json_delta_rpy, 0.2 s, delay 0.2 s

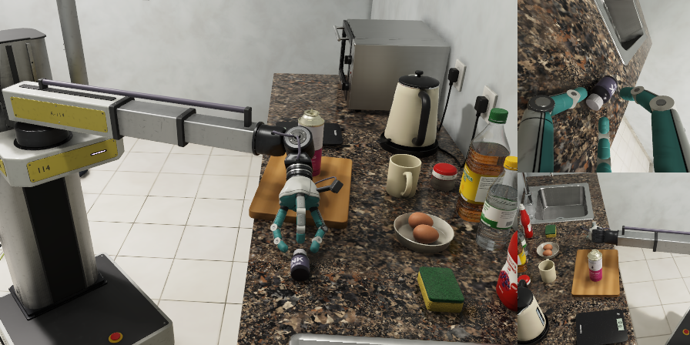R 882 230 45, 62 -58 -53, -40 -81 42, 56, tips 0 -36 146, 31 18 146, -31 18 147. Camera 1452 -389 665, -66 58 -47, 66 75 1

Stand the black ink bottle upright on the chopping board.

{"arm": {"position": {"x": 3.7, "y": -4.2, "z": -4.9}, "rotation": {"roll": 0.6, "pitch": 1.2, "yaw": -0.7}, "grip": 0.40}}
